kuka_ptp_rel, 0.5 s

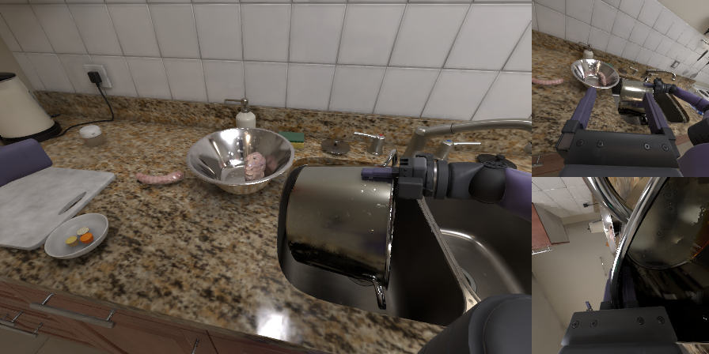R joints 93 119 -105 95 -9 49 -7, 286 -419 1041, 85 44 -28, -25 -13 -96, 6. L joints 62 52 -22 142 77 -50 -138, 310 26 1234, 50 -86 -7, -82 -50 26, 68. Torso joints 379. Head -34 38. Camera 113 -53 1314, 65 -44 -62, -56 -83 0

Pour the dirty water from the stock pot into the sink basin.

R: PTP_REL {A1 11.01, A2 5.61, A3 -9.87, A4 -2.45, A5 7.02, A6 4.41, A7 -8.68}
R: GRIP(0.3)
L: PTP_REL {A1 -1.09, A2 -0.16, A3 0.46, A4 0.19, A5 -0.24, A6 -0.02, A7 -0.42}
SET_torso({t1 2.3})
